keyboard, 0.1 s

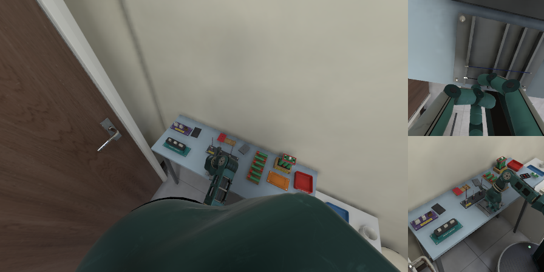R 51 796 303, 0 100 0, 67 0 -74, 15, tips 0 22 122, 11 6 153, -11 6 153. Base. Head -35 55. Camera 824, 0 82 57, 100 0 0

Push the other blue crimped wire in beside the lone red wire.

> r2 thumb 0 0 1
